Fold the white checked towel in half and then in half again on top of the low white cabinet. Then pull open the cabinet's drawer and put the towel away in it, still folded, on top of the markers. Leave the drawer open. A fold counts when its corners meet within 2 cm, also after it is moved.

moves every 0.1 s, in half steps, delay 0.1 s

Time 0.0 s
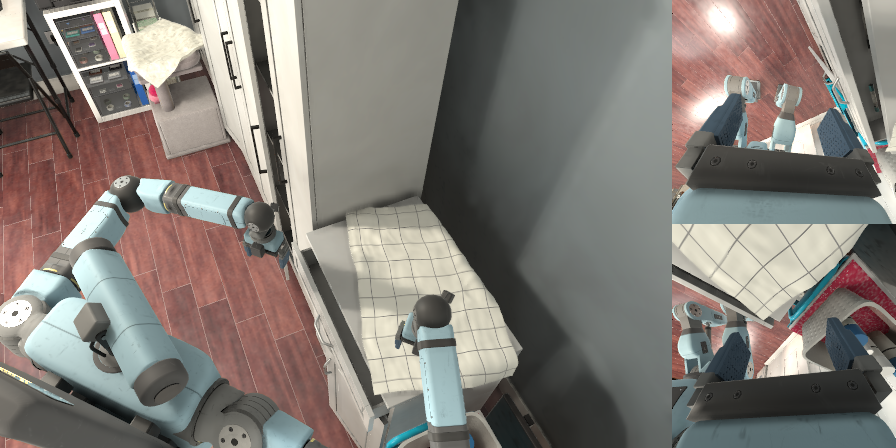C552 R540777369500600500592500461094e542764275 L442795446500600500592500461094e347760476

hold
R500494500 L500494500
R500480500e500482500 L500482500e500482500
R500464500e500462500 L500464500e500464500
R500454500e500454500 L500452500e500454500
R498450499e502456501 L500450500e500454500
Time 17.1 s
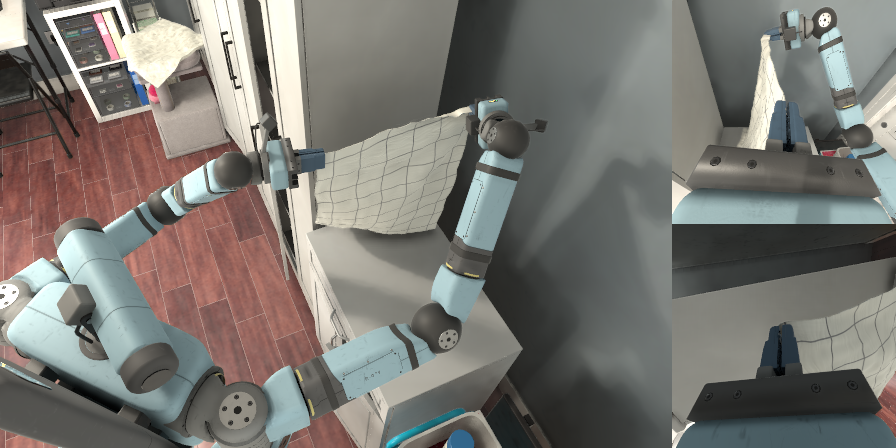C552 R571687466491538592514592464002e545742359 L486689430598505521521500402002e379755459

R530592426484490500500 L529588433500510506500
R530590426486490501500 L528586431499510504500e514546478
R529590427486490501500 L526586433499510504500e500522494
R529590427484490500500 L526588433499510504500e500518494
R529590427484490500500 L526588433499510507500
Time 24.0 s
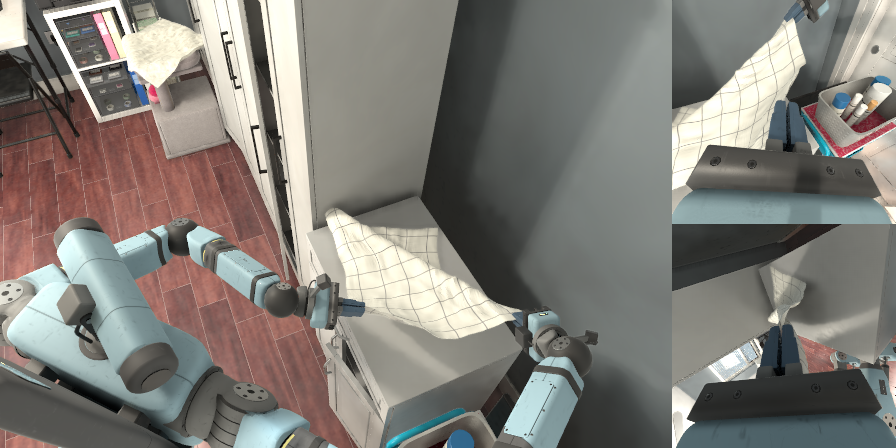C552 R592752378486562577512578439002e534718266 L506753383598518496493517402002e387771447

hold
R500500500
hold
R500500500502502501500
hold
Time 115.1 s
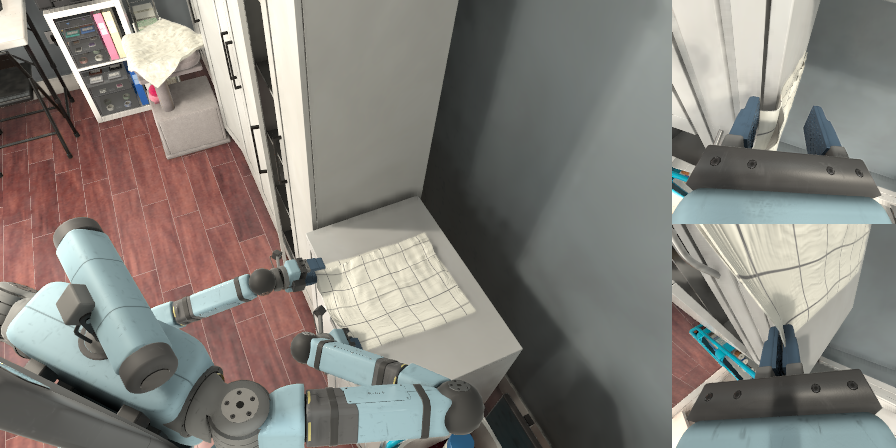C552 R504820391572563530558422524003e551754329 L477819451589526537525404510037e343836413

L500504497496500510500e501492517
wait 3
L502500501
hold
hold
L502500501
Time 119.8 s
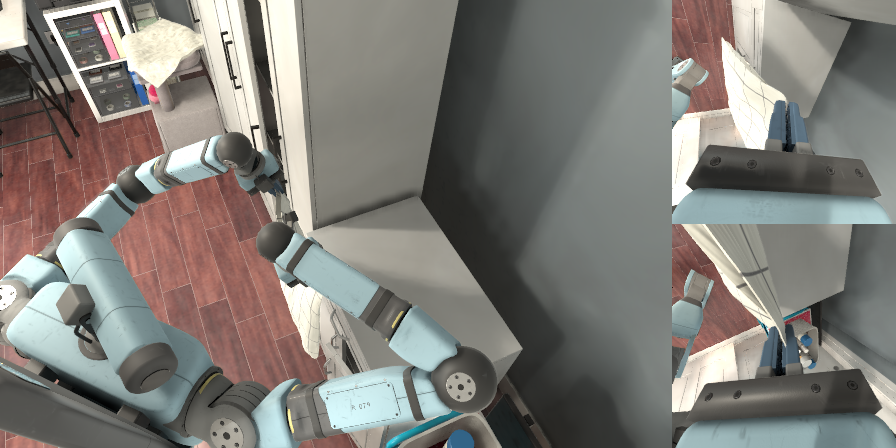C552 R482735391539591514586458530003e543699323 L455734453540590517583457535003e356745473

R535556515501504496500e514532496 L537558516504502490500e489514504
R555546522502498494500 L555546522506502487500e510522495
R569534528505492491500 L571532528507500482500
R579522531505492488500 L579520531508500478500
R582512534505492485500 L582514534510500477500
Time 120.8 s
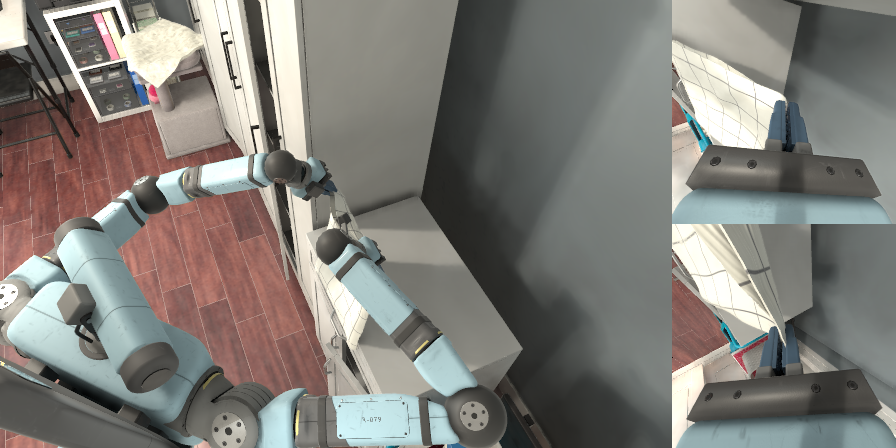C552 R518746406554581522575442532003e549715313 L491744468566570527565429527003e368750467

R521476510 L521476510505500491500
R510480504 L510480504
R504488501501500498500 L504488501
R502494501 L502494501
hold
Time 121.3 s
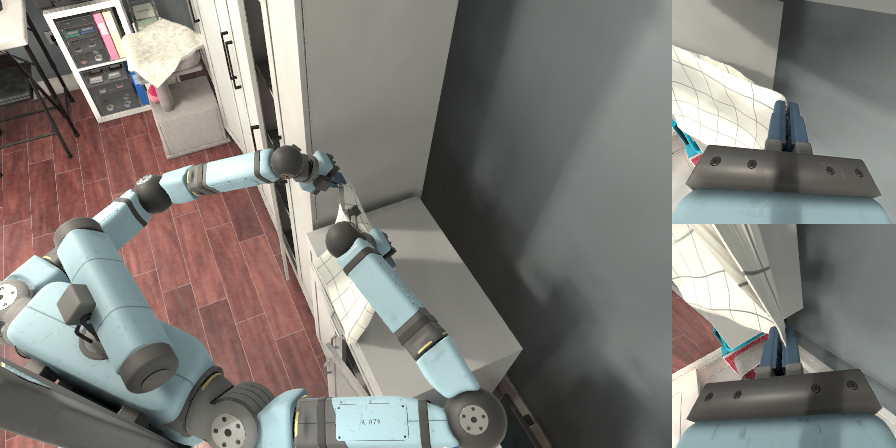C552 R521742407556580523574440531003e548715312 L494741469568567528562426525003e370748466

hold
hold
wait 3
L498500499
hold
hold
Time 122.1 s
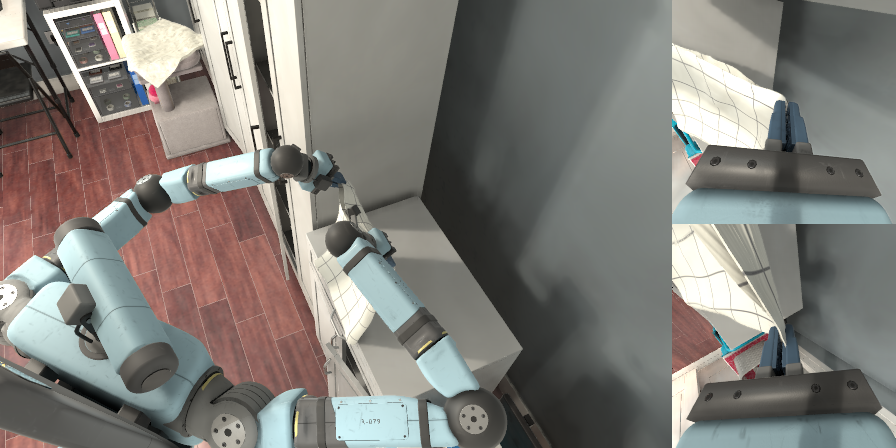C552 R521741407556580523574440531003e548715313 L494740469568567528562426525003e370748466

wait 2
R497502497 L497502497
R493504496 L494504498
R487506494 L488508495
R482510493500498497500 L484512494498498499500
R479510490 L482514493
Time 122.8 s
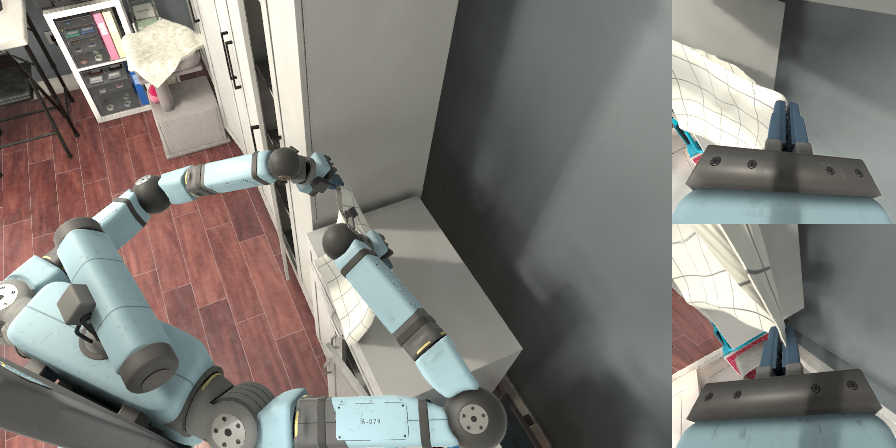C552 R518743406556579523573439531003e548715313 L491742468568567528562426526003e368750467

R481510491501500498500 L484514494499500502500
R485508493 L488512495
R491504495 L493508496
R496502499
hold
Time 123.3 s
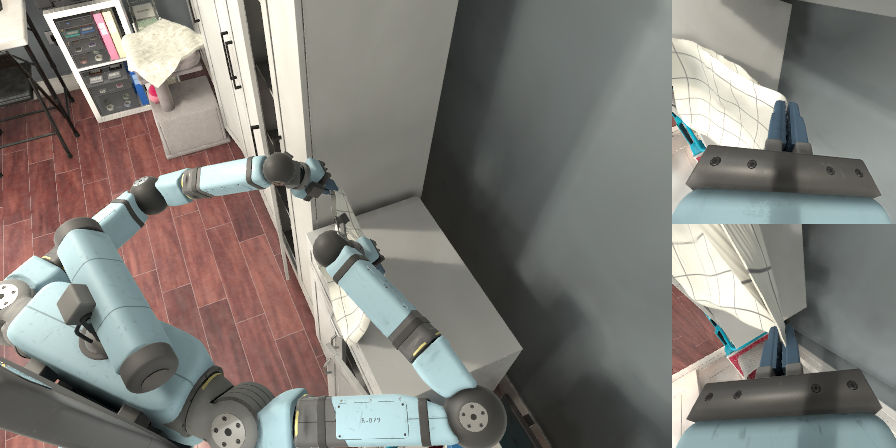C552 R515745404557579524573439531003e548715313 L489745467568568528562427527003e366752468

hold
hold
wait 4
R493492496499500502500 L493494496500498503500
R484484491497500503500 L482488493499500504500
R469472487496500507500 L469480487498500509500
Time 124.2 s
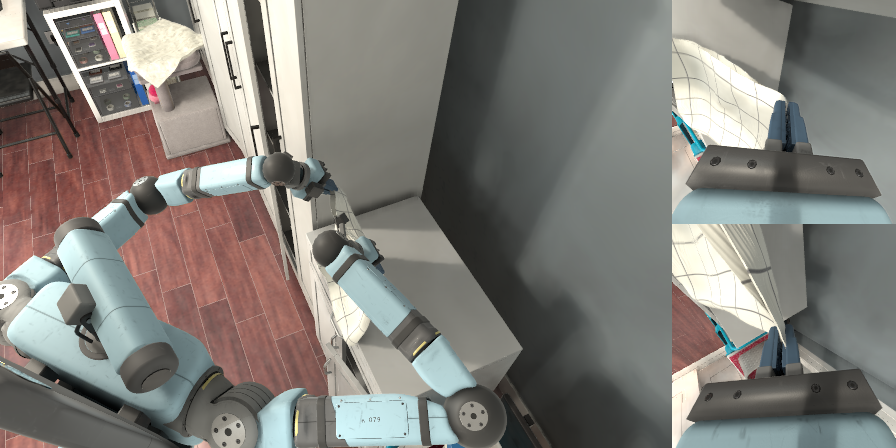C552 R514744404556580523573440531003e548714314 L488744466567569528563427527003e365751468

R456462483496500510500 L456474483494500513500
R446460477494500513500e491466511 L446470477493500518500e481468513
R436464473493500515500e490462512 L436472473493500520500
R428474470494502513500e490466518 L430482471492500522500
R428488470494502513500e490470518 L430494471490500523500
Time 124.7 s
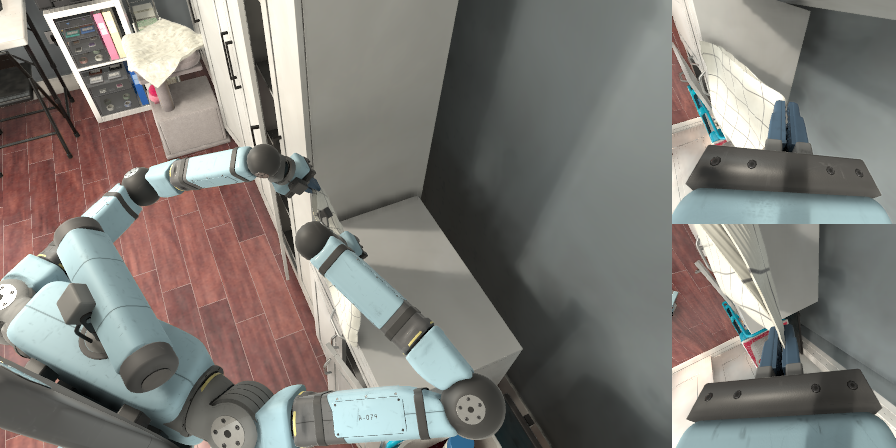C552 R499734398547586519579449534003e546705317 L473737460556579524573439530003e360745471

R442508476495500512500 L440512475490500521500
R455526482498500509500 L455528482493500515500
R482536493499500504500 L481538491
R507540504500500500500 L507540504500500500500
R534536513501500496500 L534534513502500494500
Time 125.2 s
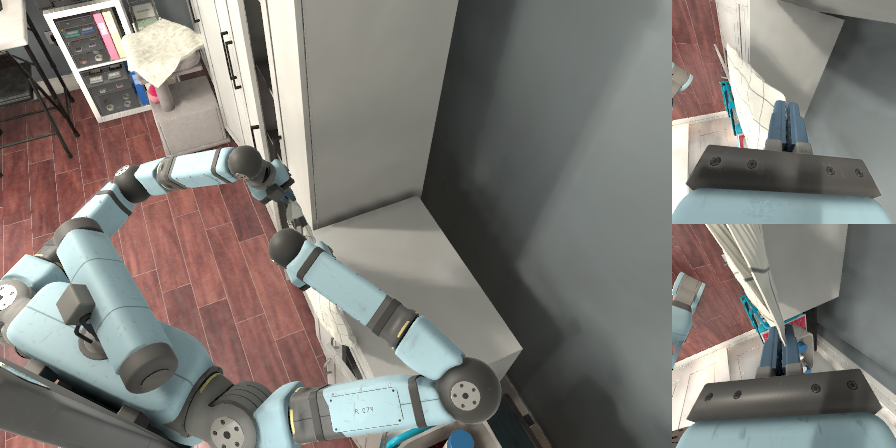C552 R488739393541590517583456535003e545705320 L462743456546587519580450533003e356749473

R550526519504500490500 L550528519505500488500
R557516523505500488500 L557518523507500485500
R560508525505500488500e507520480 L560508525507500482500
R558502524505500488500e506514478 L558500524507500482500
R554496523506500490500 L556498524509500484500
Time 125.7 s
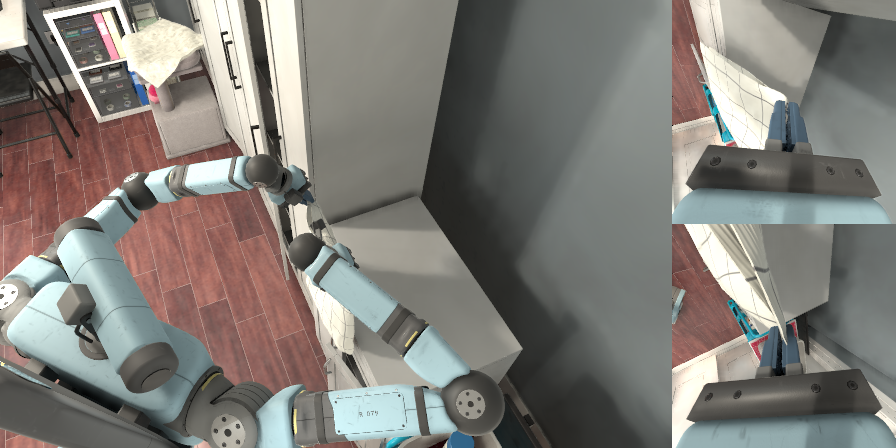C552 R502745399549585520578447533003e547711316 L476748462556580523573439531003e362752470

R553492522505500491500 L553494522507500485500
R550492519504500490500 L550490522505500485500e523496488
R542492518502500491500 L542490518506500487500e518490492
R537492516504498493500 L534492516505498488500
R525492511 L525492511502500491500
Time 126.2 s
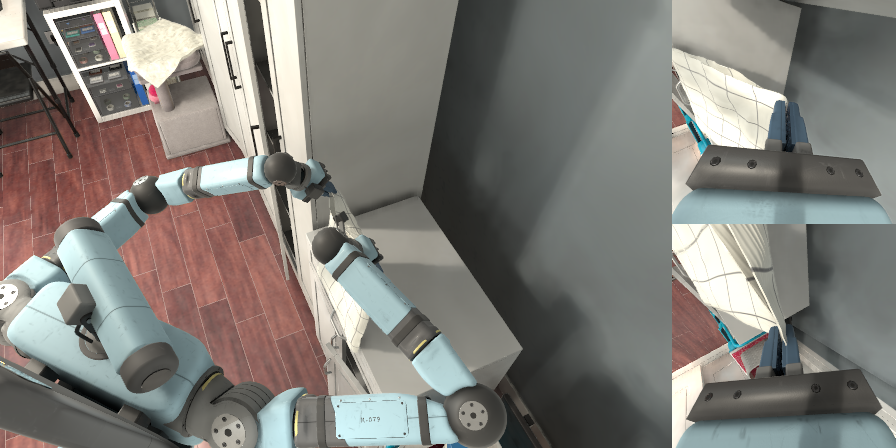C552 R516743405555580522574440531003e548714313 L489746467565571528565429527003e368751467

R516494506503500497500 L518494507501500496500
R507496504 L507498504
L502500501501500498500
L500500500
hold
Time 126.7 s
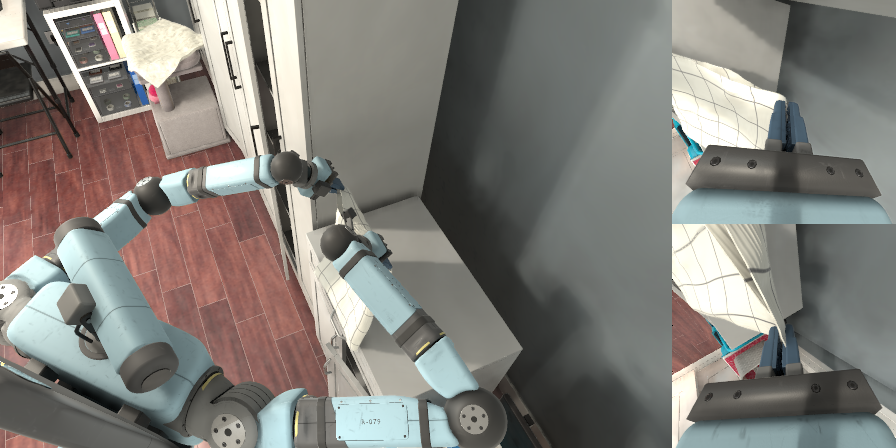C552 R519742406557579524573438530003e548715312 L493745469567568529563427526003e369751466

hold
R500500500
hold
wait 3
R504502501 L504500501501500498500
R509506502 L509502502501500496500
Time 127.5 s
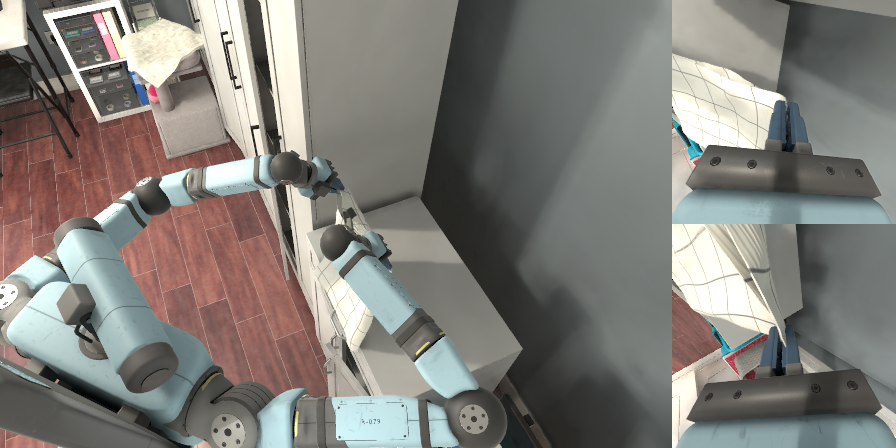C552 R519742406557579524573438530003e548715313 L493745469567568529563427526003e369751466

R516518506500500497500 L517512504501500496500
R523530510501500496500 L525524508502500494500
R533546510502500494500 L533538510504500493500
R539558510504500493500 L538550511504500490500
R539564513504500493500e504522493 L539560513504500490500
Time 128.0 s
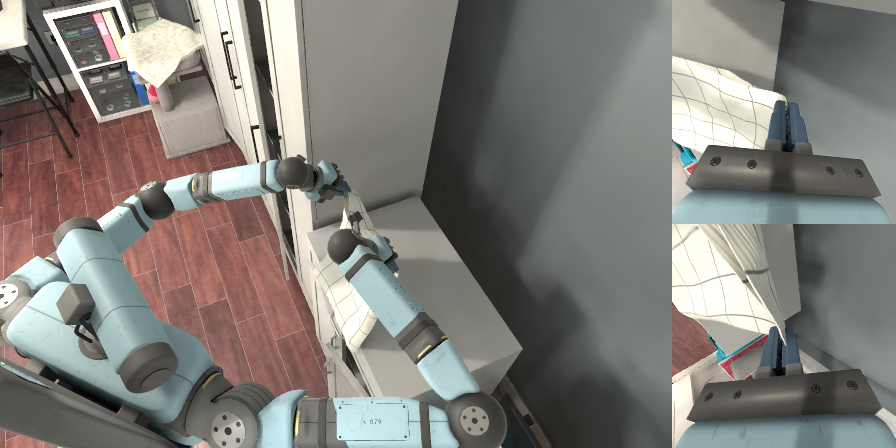C552 R525750408560576525570436530003e549720311 L499752471571564530559423525003e373756463

R536568510502500494500e502520494 L536566510504500493500
R530572508501500496500e504522495 L529568509
R524574505e504522498 L524568505
R514574502e503520503 L514570499
R501574496e504520501 L503570497
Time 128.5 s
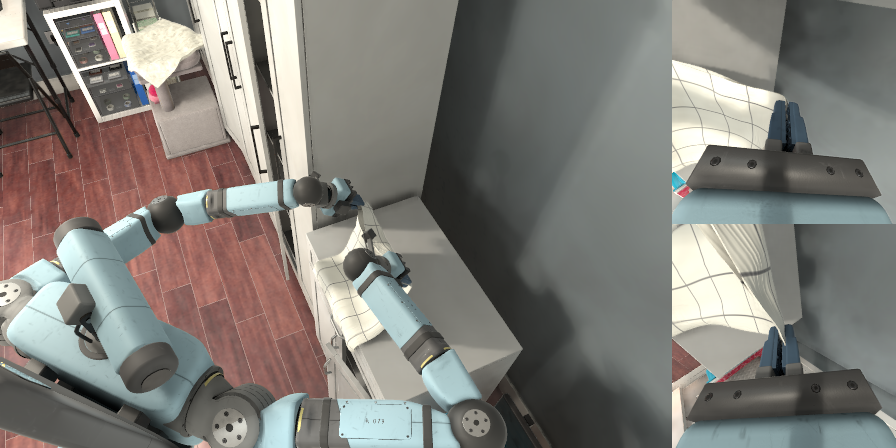C552 R534770411563574525568432529003e550726311 L508771473573560531556420523003e376766459

R485572490e505514504 L485568493501500496500
R473568485501500498500e504516511 L472566486502502494500
R459564480501500496500e504528520 L459564480504502493500
R447562475501500496500 L449564477504500490500
R443562474503500497500 L446562474504500490500e435562507
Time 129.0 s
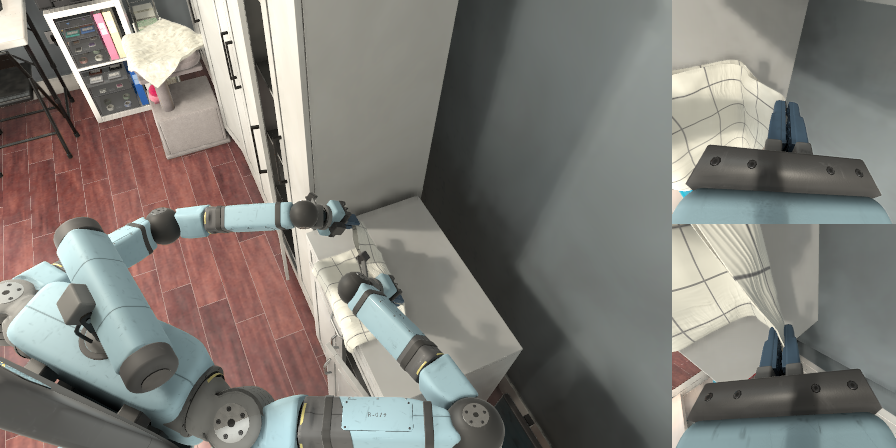C552 R527789407564572526567431528003e551732315 L501789469576556532552417521003e365781460

R446560474503500497500 L443560474504500490500e435558505
R452554477501500496500 L449554477504500490500e443556498
R459546480 L459546480502500491500e453550493
R469532487501500498500 L472534486502500494500
R482520490 L484520491
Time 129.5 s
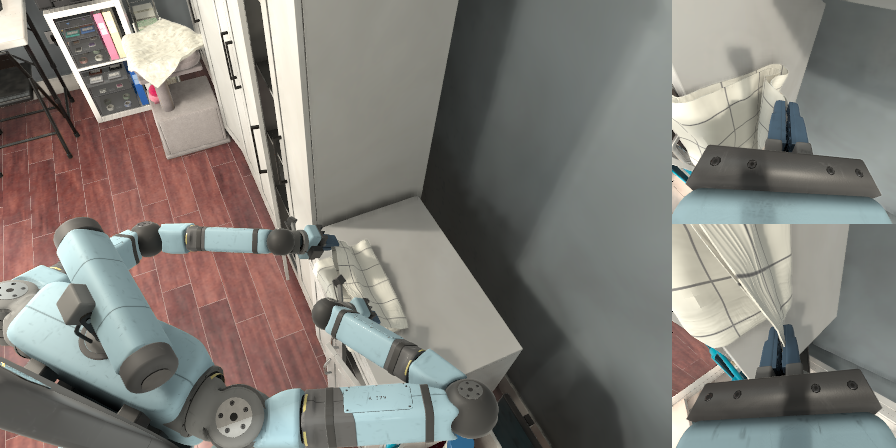C552 R514804401566570527564428527003e552735325 L487804463581548534544412519003e351795460

R491510495 L491510495501500498500
hold
R500500500 L500500500
hold
hold
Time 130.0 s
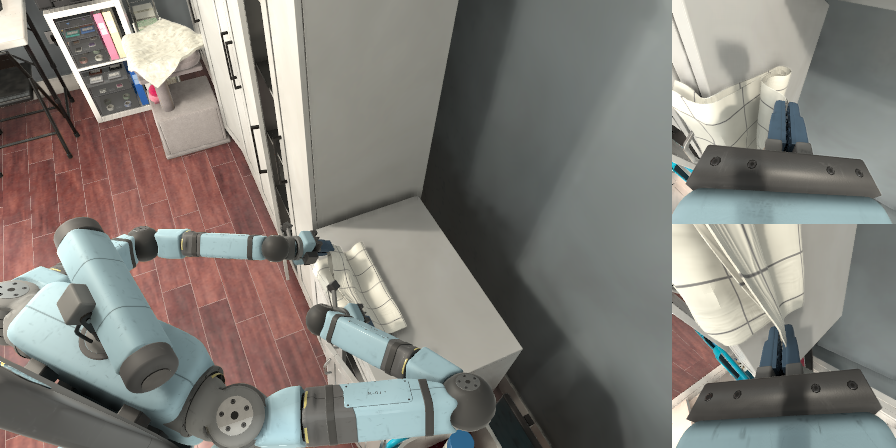C552 R512806400566570528564428527003e552736326 L486806462582547534543412518003e349796459

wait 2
R506490502 L507492504
R515480507 L515480507499500502500
R528466511499500502500 L526466512498500506500
R537454516497500503500 L538454517498498509500e545448510
R548440521499500504500 L548440521496498510500e556434509
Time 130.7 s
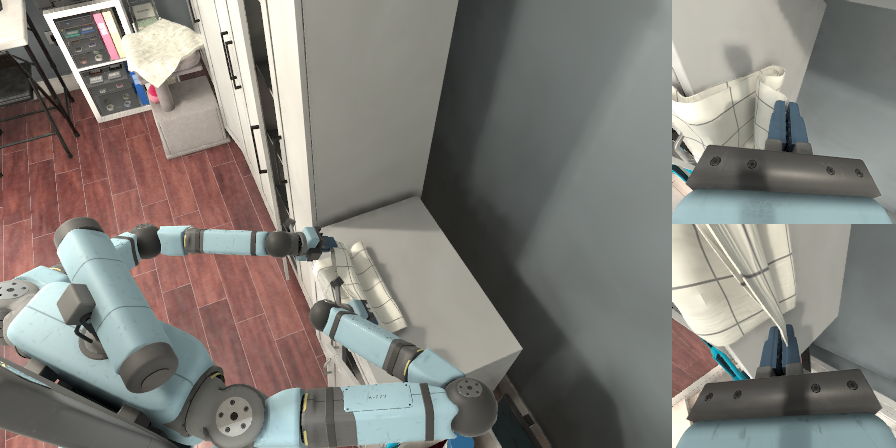C552 R516800402566571527565429527003e552734320 L490800464580550533546413519003e356789461

R554432523499500504500 L553432525495500512500e563430504
R553430522499500504500 L553428522495500509500e562432498
R550430522 L548428521496500507500e556436493
R545428521499500502500 L544428520498500506500e550438491
R541430517 L541430517e547444488
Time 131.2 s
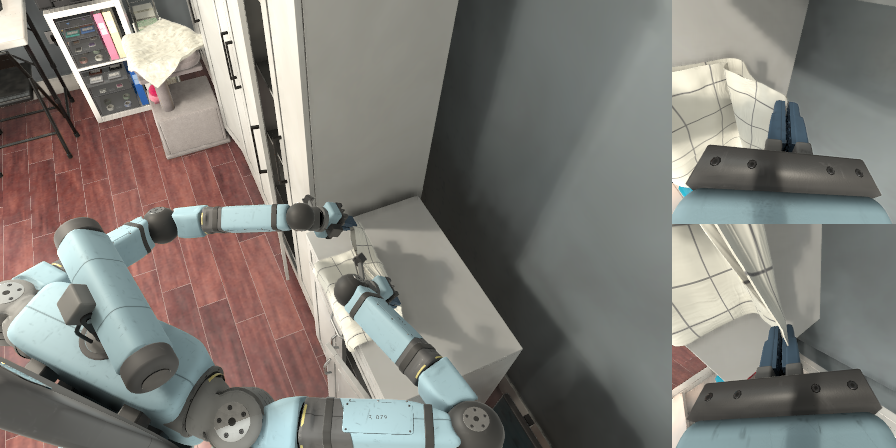C552 R530781408563574526568432528003e551730310 L504782470575558531553419523003e372770460

R535436515 L537434516e540452487
R532440515 L531440513e535456488
R532450515 L526450512
R529458512501500498500 L523460510501500498500
R525470511 L519470509
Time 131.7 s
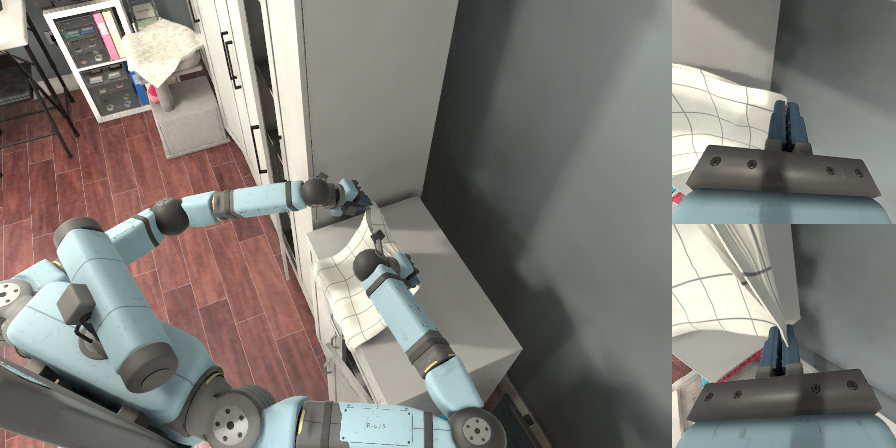C552 R540765412562574526568433529003e550727308 L513765474575559531554419523003e382759456

R522478508500500497500 L515476507
R515486507 L510486504501500498500
R509490505501500498500 L506492502
L503496503
hold
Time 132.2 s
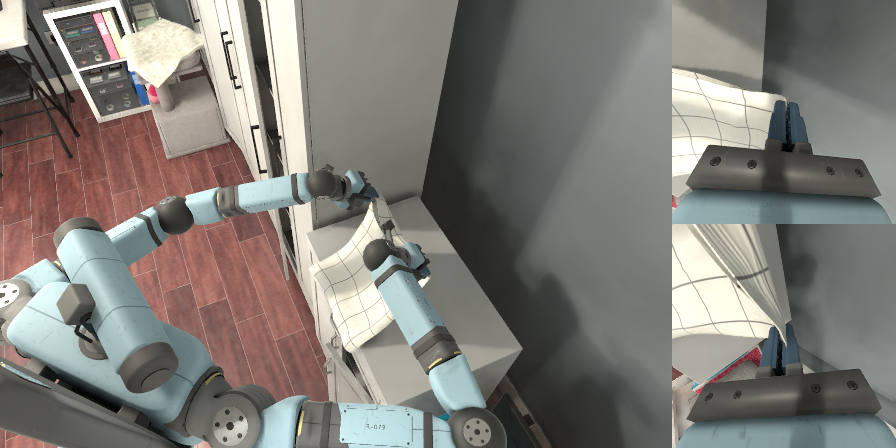C552 R544760414563573526567432528003e550727308 L517761475575558532553418522003e384757454

hold
hold
hold
hold
hold
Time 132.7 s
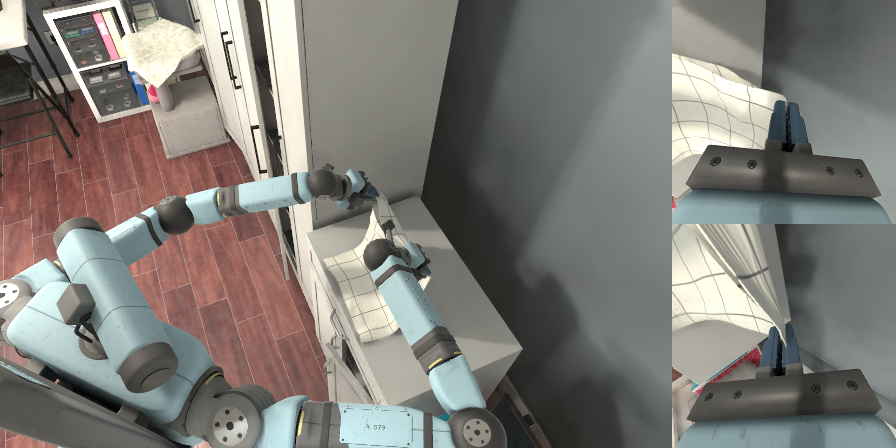C552 R544760414563573526567432528003e550727308 L517761475575557532553418522003e384757454

hold
hold
hold
hold
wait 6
R493492496 L491492498499500502500
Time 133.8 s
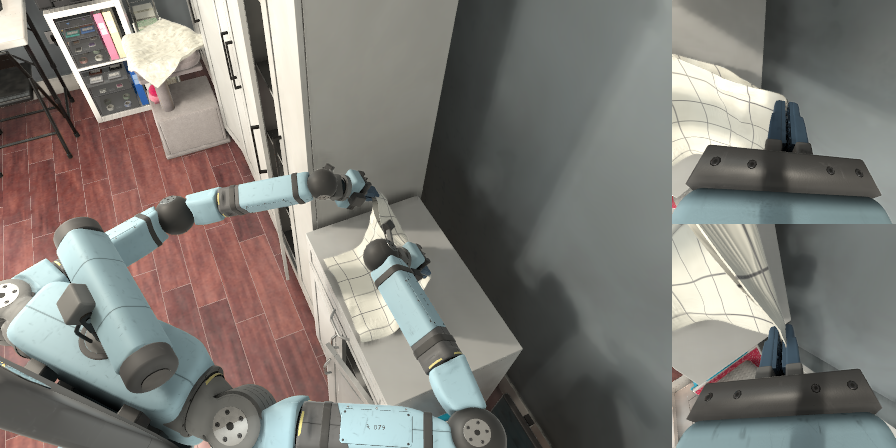C552 R544761414563573526567432528003e550727308 L517761475575558532553418522003e384757454

R481482491499500502500 L482484493497500503500
R466466487499500504500 L468470488498500506500
R453452483498500506500 L455458482498500509500
R440442477496500507500e495472506 L445448478495500512500e465470528
R432436475496500510500 L437444478494500513500
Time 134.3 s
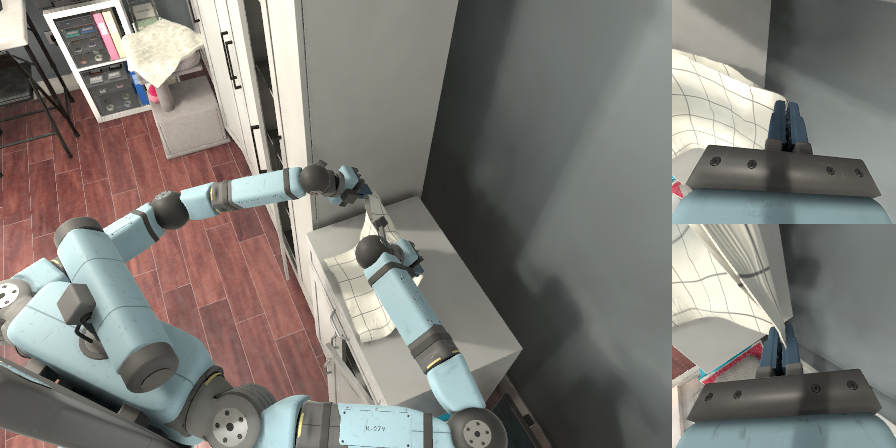C552 R537754411561575526569434529003e550725308 L510755473573561531556421524003e380755458

R429432472495500512500 L432442475493500515500
R430434471495500512500 L431442472493500515500
R427436471494500513500 L430440471493500518500
R426438470493502515500 L427442471493500520500
R421446469493500515500e489454519 L424448469492500522500e473458516
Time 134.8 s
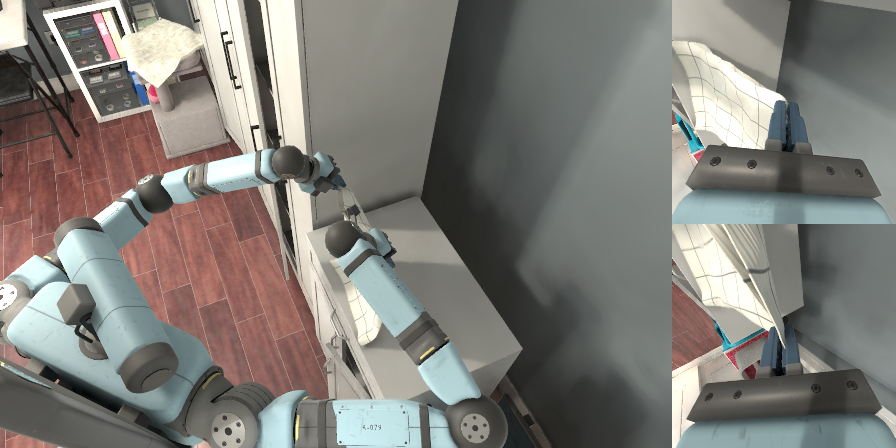C552 R516734402552583522576444532003e548714313 L489737465563573526567432529003e370744466

R420456467493500515500e488454516 L421458466489500522500e471464518
R418470466494500513500 L417470465490500521500
R418484466495500512500e485456514 L419484465493500520500
R427502471496500510500e483456507 L428502470493500518500
R440520475e488468508 L439520473493500515500
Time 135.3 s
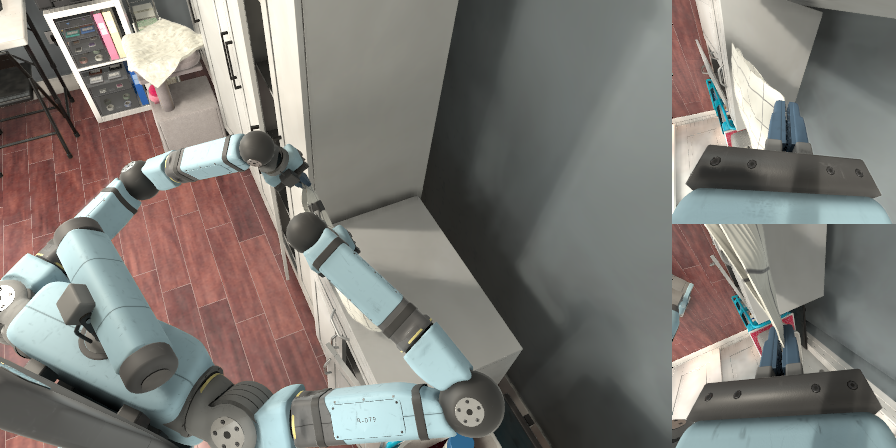C552 R494726393542589518582455535003e544702316 L468729456548585521578448533003e361739471

R459538483499500504500e496490510 L459538483495500512500
R482550493e502508507 L484550494
R510552504500500500500 L510554504500500500500
R531546513501500496500 L532548512502500491500
R548534521504500493500 L550536519506500487500
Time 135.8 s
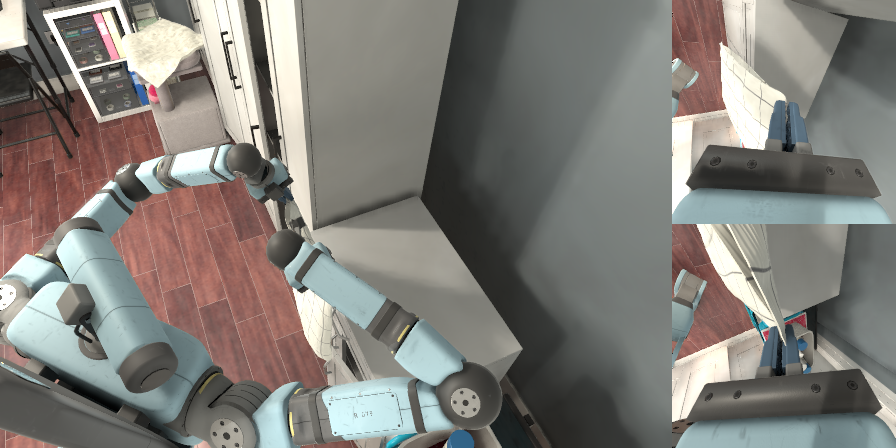C552 R489737391541590517583456535003e545704317 L462740454544588519581452534003e358747472

R558524524504500490500 L558524524507500482500
R564514527505500488500 L564514527507500482500
R566508528506500487500 L564508527509500481500
R563502525506500487500 L563502525509500481500e523502488
R558496524505500488500e502512483 L559498527507500482500e520500486
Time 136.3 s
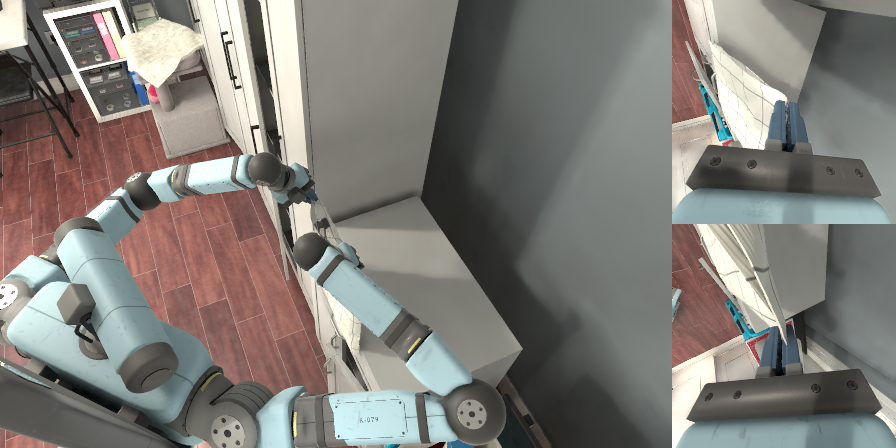C552 R505742398550584521578446533003e548713313 L479745460557578524572438531003e364751469

R554492523505500491500 L554492523507500482500e525500487
R548490521505500491500 L548492521506500484500e520500489
R541492517504500493500 L541490517506500487500
R531492513502500494500 L531490513505500491500
R518492507 L518490507502500494500
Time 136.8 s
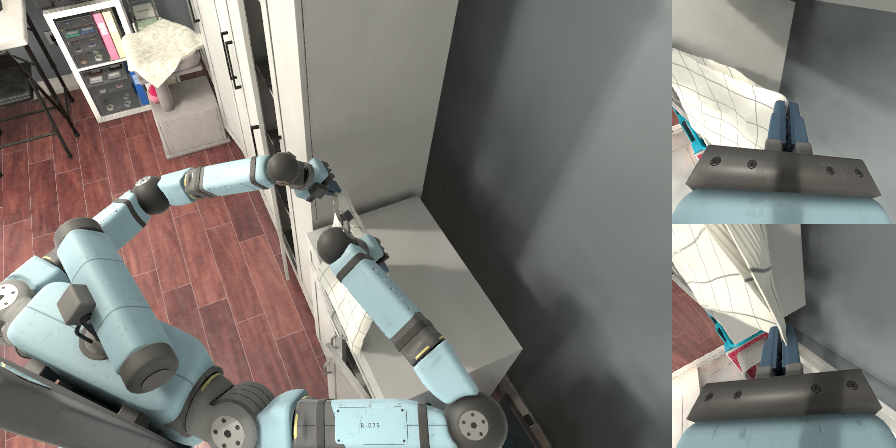C552 R518740404556580523573439531003e548715310 L492743466567569528563427527003e370750466

R507492504 L507492504
hold
R500498500 L502500501501500498500
hold
L500500500
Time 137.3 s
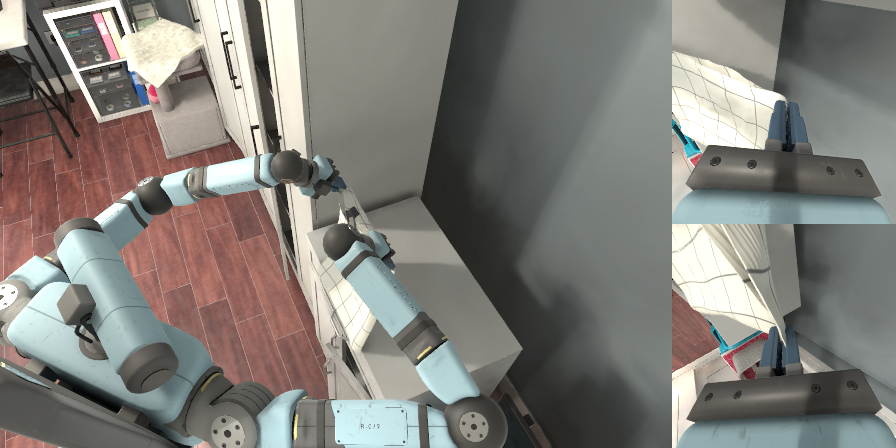C552 R520739404557579524573439531003e548715310 L494742467569567529562426526003e371750465

R500500500
hold
hold
hold
hold
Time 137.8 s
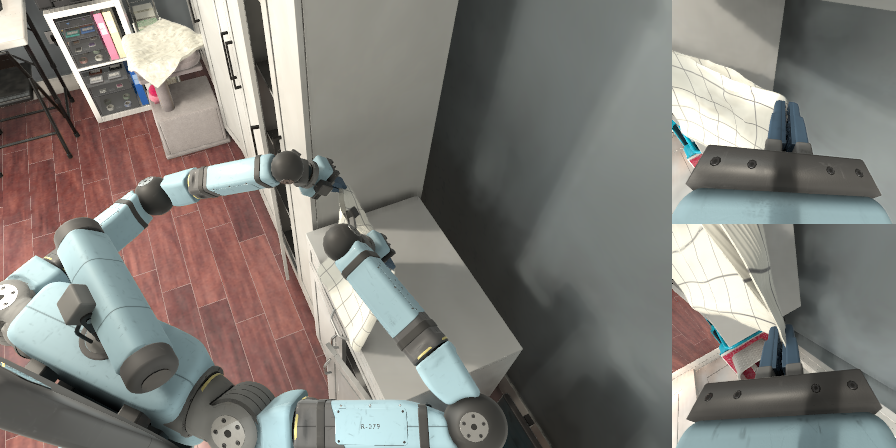C552 R520739404557579524573439531003e548715310 L494742467569567529562426526003e371750465

hold
R503506500 L503504503
R507512501501500498500 L507512504500500497500
R515522505501500496500 L513522503501500496500
R519532506 L517530504
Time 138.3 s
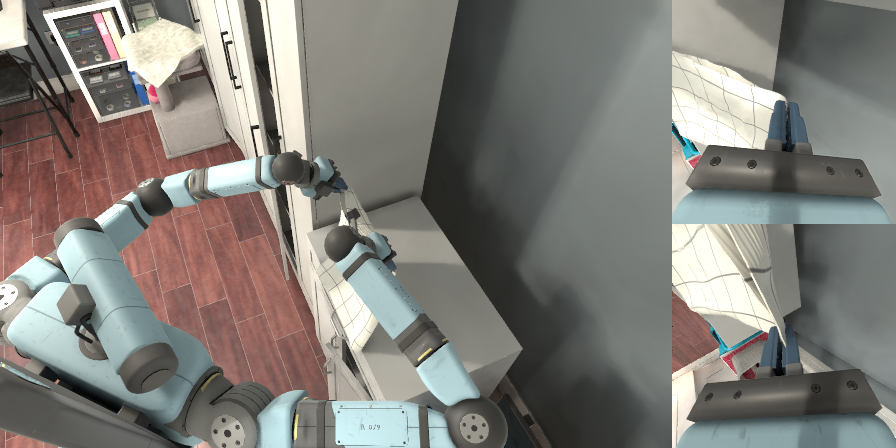C552 R522742405558578524572437530003e548717310 L496745468570566529560425526003e371752465

R523540507503500497500 L524538505501500496500
R528544508503500497500 L529542506502500494500
R528546508501500496500 L528542508502500494500
R528548508502500494500e502512494 L528542508502500494500e511520491
R523542507 L525538508502500494500e511514491
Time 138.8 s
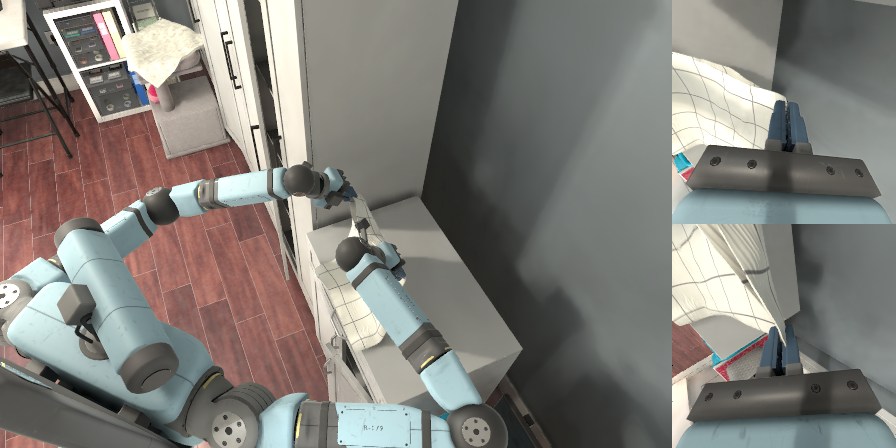C552 R529754407561576525570434529003e549722308 L503756470572562530557422525003e374758462

R520534504503500497500 L519532506
R516524503 L513524503503500497500
R509514502500500497500 L510514501
R503508503 L504506501
R500502500
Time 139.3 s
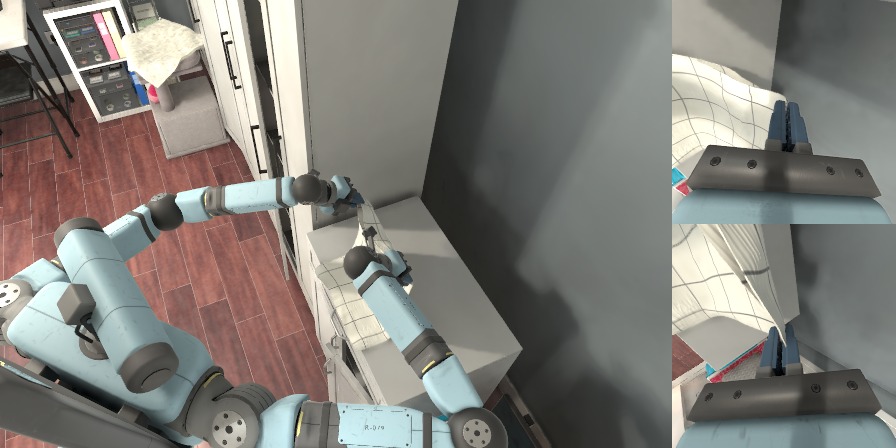C552 R533760408562574526568433529003e550724307 L507762470574560531556420523003e376760460

hold
hold
hold
hold
hold
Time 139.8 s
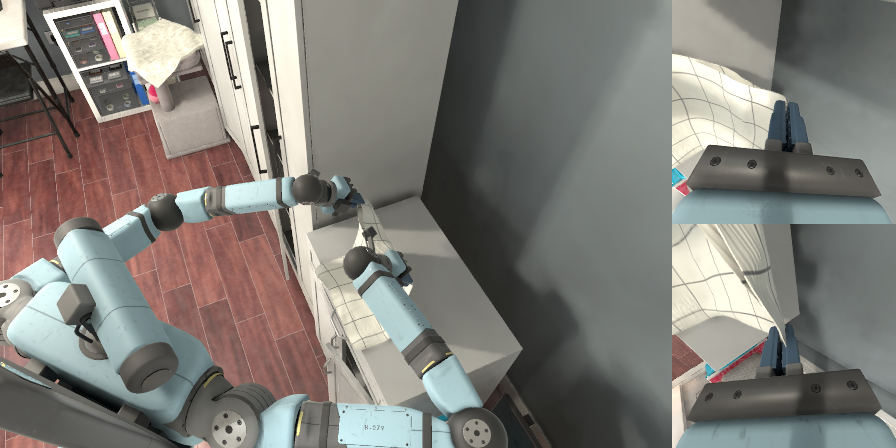C552 R533760408562574526568433529003e550724307 L506762470574560531556420523003e376760460

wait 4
R503508500 L503508500
R506520500 L507518501
R513538501 L513534501
R516552500 L517548499499500502500
R513562498502500501500 L515558497e508522488
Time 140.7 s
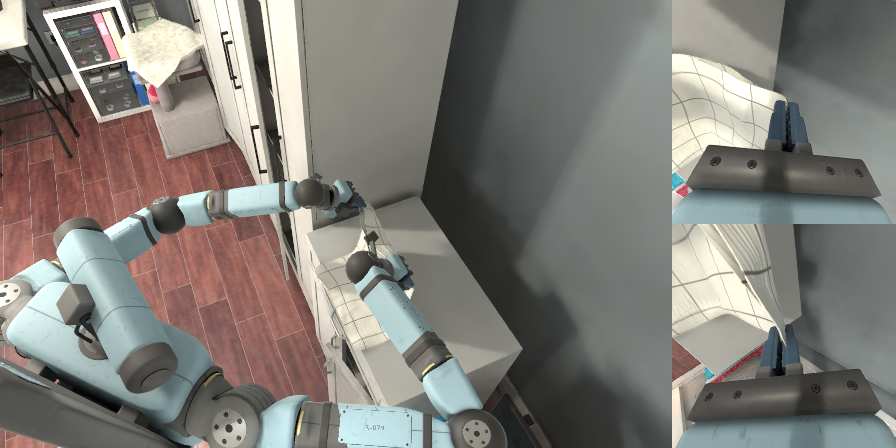C552 R535766408562574526568433529003e550726307 L508767471573560531556420523003e377762459

R508570494 L511564494500500497500e502528491
R494570489501500498500 L495568490501500496500e486540498
R476568488501500496500e505522510 L478566489502500494500
R461564484501500496500 L462564483502500491500
R452564479501500496500 L452564479504500490500
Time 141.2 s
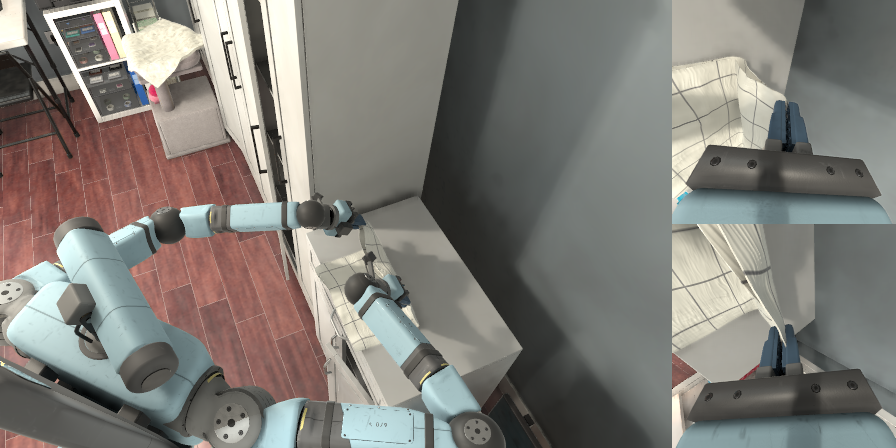C552 R531787405563573526567431528003e551732308 L506787468576557532552418523003e372775458

R447562478 L446564477505500488500
R447562478503500497500 L447562478505500488500
R455556479501500496500e504526532 L455556479505500491500e446554501
R462548483 L462548483504500493500
R472534489501500498500 L472534486502502494500
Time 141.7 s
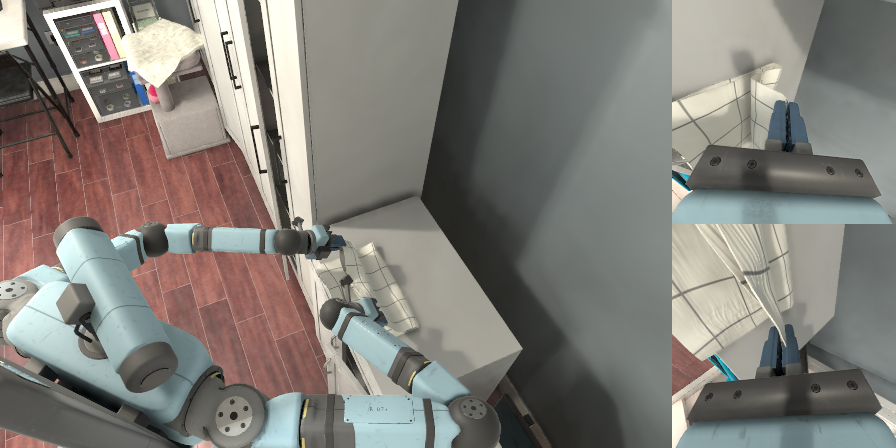C552 R518803399566570527565429527003e552738317 L492803462581548534544412519003e357792459

R482520493 L481522491
R493510496
hold
R500500500 L502500501
hold
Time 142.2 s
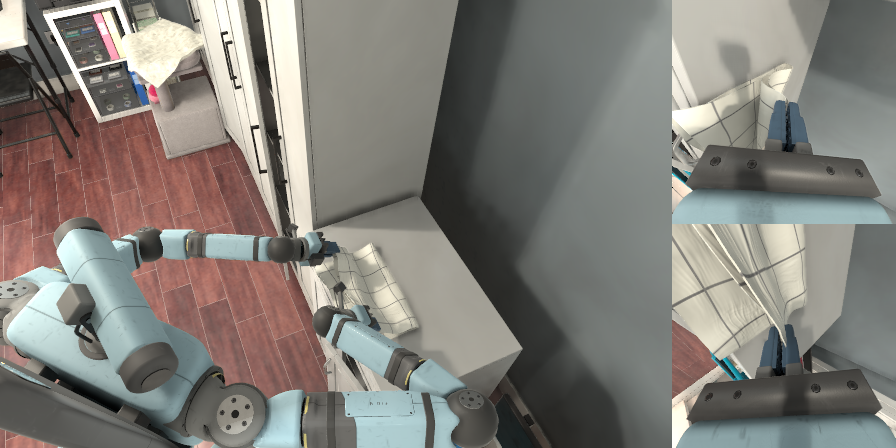C552 R516806399566570528565428527003e552739319 L490806461582547533544412518003e354795458

L497500500
R497506497501500498500 L494506498501498498500
R490512494 L488512495501498496500
R484520491500500497500 L481520491501500496500
R479524490 L476524488501500496500
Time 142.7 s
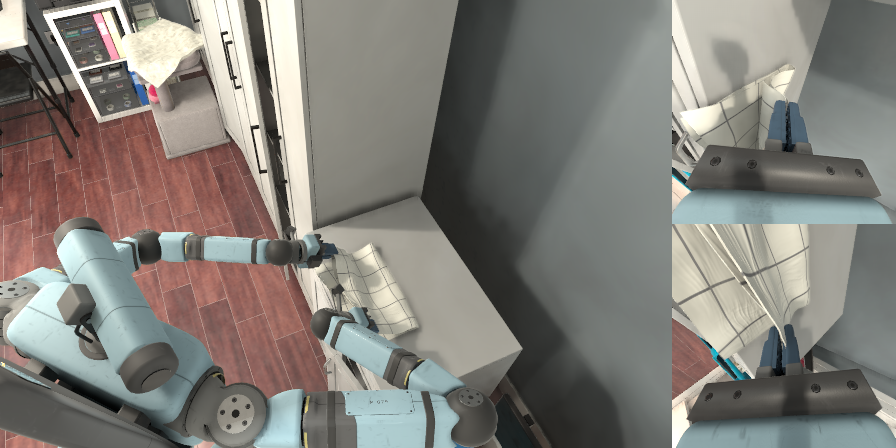C552 R514807398566569528564428526003e552739320 L488808460582546534542411518003e352797457

R475526489500500497500 L475528486501500496500e471524494
R476526488 L474528488504500495500
R476528488501500498500 L474528488504500495500
R478526489503500497500 L474526488501500496500
R482522490 L479522490501500496500
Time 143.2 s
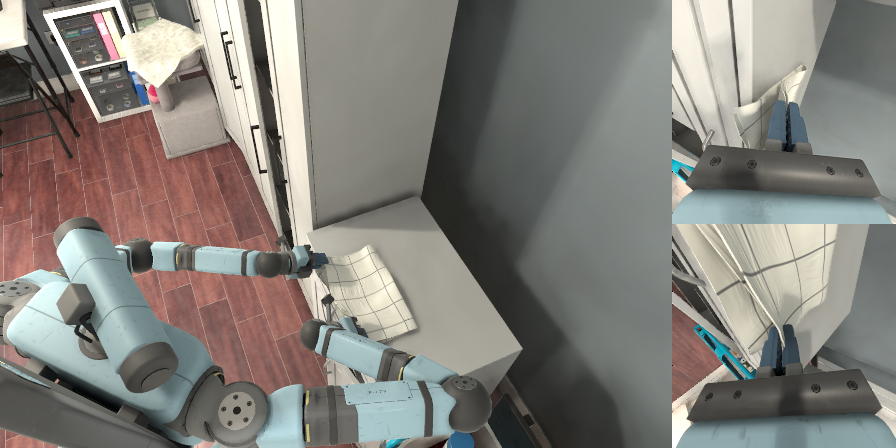C552 R507815394568567529562426526003e552744329 L480816456584542535538409516003e343806454

R488516492e496502523 L487514494
Re498500514 L493508496
R497500500 L497502500
hold
R500500500
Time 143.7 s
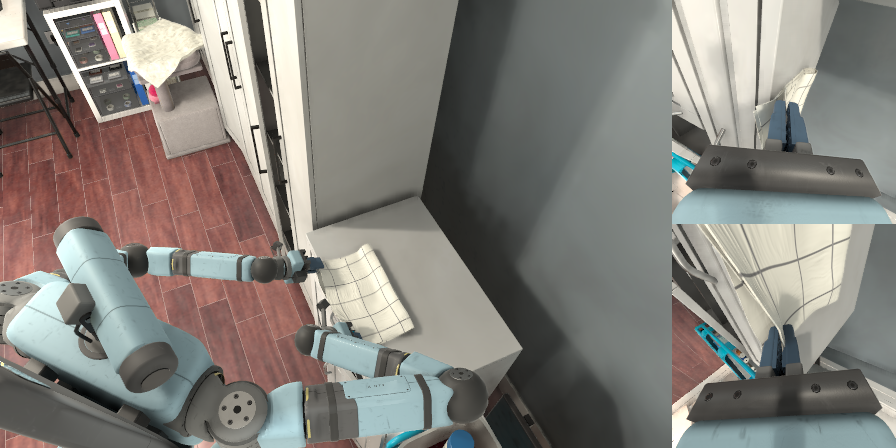C552 R506818393568567529562426526003e551745332 L478818455584540535537409516003e340808453

hold
R500500500500500497510 L500500500500500500510
R500500500500500497506 L500500500500500500505
R500500500500500500500
L500498500
hold
